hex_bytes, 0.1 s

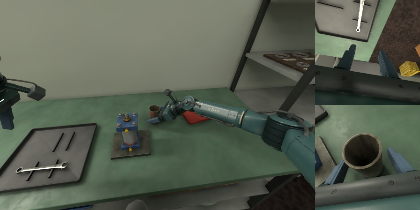R -18 464 518, -76 58 30, 38 1 93, 85. L -393 259 222, -35 93 -9, 14 -4 -99, 50. Base. Camera 500, 0 61 79, 100 0 0

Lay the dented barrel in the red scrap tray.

8008008008008008009688008008008008008008AA800800800
